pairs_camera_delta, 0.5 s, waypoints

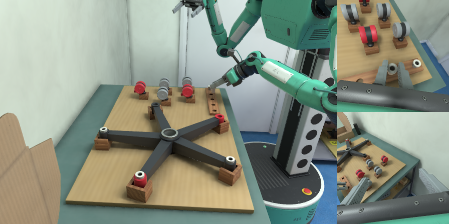R 78 -501 1326, -62 70 -35, -74 -38 55, 110. L 203 -121 1163, -70 35 62, 48 -42 77, 21. Base. Camera 537, 1 -88 -48

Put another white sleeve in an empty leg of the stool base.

R: position x=+1 y=+0 z=-1 | L: position x=+25 y=+60 z=-192 rotation rx=+0.3 ry=-5.3 rz=-3.3 grip=-21 | base forward=+0 left=+0 turn_left=+0.0
